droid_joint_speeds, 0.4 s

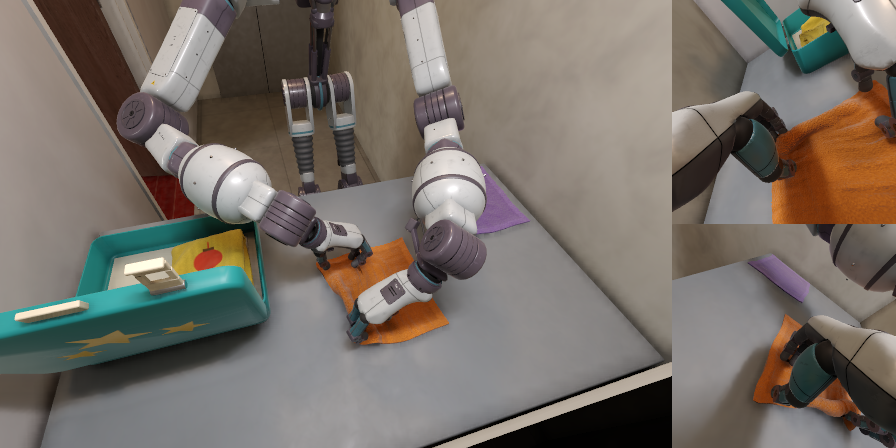R joints 55 42 -51 92 85 -70 -58, 640 -154 40, -1 -1 -100, 1 100 -1, 50, tips 21 23 153, 30 93 154, 5 93 154. L joints 66 0 -39 52 57 -71 -55, 813 -131 40, 0 1 -100, -17 99 1, 47, tips 22 -25 153, 30 -91 154, 6 -94 155. Torso joints 524. Base. Camera 1044 -305 690, -61 21 -76, 31 95 2

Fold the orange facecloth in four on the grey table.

[0.00, -0.03, -0.01, 0.05, -0.06, 0.02, 0.11, 0.58, 0.000, 0.000, 0.000, 0.000, 0.000, 0.000, 0.000, 0.000, 0.000, 0.05, 0.00, 0.01, 0.00, 0.03, -0.07, -0.04, 0.58, 0.000, 0.000, 0.000, 0.000, 0.000, 0.000, 0.000, 0.000, 0.000, 0.000, 0.000, 0.000, 0.000]
